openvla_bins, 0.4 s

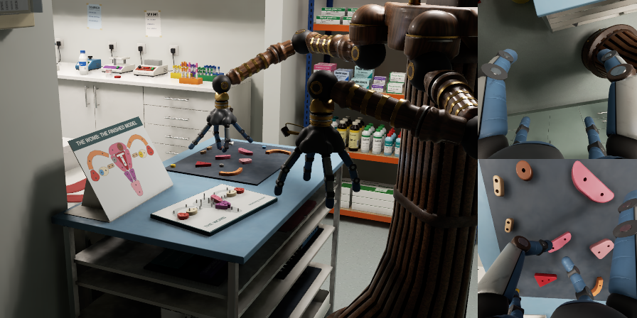R -77 -54 2658, -1 96 29, 42 27 -87, 34, tips 0 -27 179, 143 0 160, 0 27 179, -146 0 158. L 215 80 1626, -1 96 28, -16 -28 95, 195, tips 0 110 179, 110 0 179, 0 -110 179, -110 0 179. Base. Camera 774, 1 -96 -29

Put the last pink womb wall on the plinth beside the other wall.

127 150 136 128 127 128 45 128 128 128 128 128 128 128 128 128 128 128 128 128 128 128 128 128 128 255 128 128 128 128 128 128 128 128 128 128 128 128 128 128 128
